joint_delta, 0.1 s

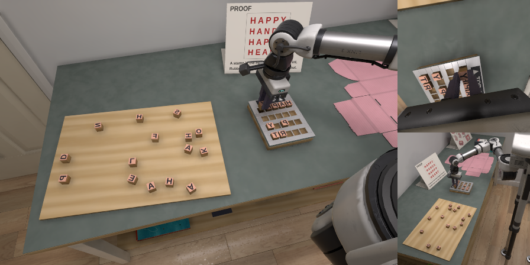R joints 71 99 -100 116 -86 77 -46, 667 -107 70, 0 1 -100, 100 0 0, 19. Torso joints 662. Base. Camera 244 208 612, 55 -13 -83, -24 -97 0

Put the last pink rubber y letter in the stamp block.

R497497492501489496505481
